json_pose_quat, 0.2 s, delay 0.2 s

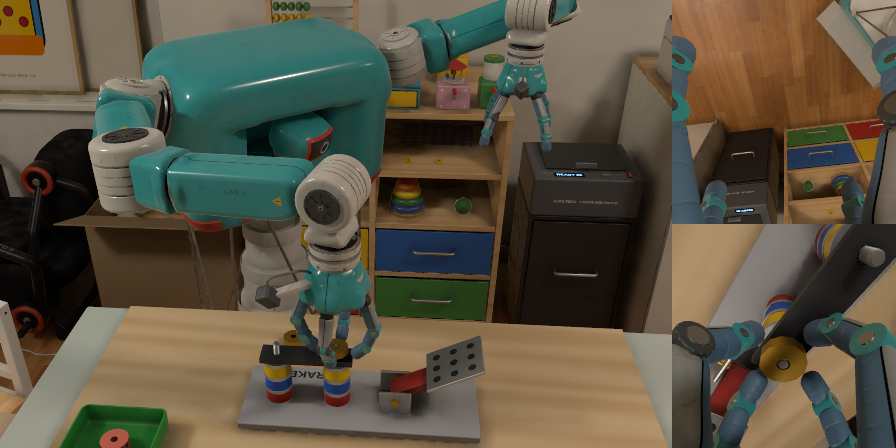R 608 -206 106, 0 0 -100, -69 72 0, 38, tips 0 -26 123, 26 0 123, 0 26 123, -26 0 123. L 353 322 182, 0 0 -100, 0 -100 0, 126, tips 0 73 123, 73 0 123, 0 -73 123, -73 0 123. Camera 1215 -562 684, -75 44 -50, 52 86 -2
{"right": {"position": [0.608, -0.206, 0.106], "rotation": [0.002, 0.373, -0.928, 0.000], "gripper": 0.038, "thumb": [0.000, -0.026, 0.123], "index": [0.026, 0.000, 0.123], "middle": [0.000, 0.026, 0.123], "ring": [-0.026, 0.000, 0.123]}, "left": {"position": [0.353, 0.322, 0.182], "rotation": [0.000, -1.000, 0.000, 0.001], "gripper": 0.126, "thumb": [0.000, 0.073, 0.123], "index": [0.073, 0.000, 0.123], "middle": [0.000, -0.073, 0.123], "ring": [-0.073, 0.000, 0.123]}}

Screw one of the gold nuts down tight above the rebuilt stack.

{"right": {"rotation": [0.003, 0.700, -0.714, 0.000], "gripper": 0.025, "thumb": [0.000, -0.019, 0.123], "index": [0.019, 0.000, 0.123], "middle": [0.000, 0.018, 0.123], "ring": [-0.016, 0.000, 0.123]}}
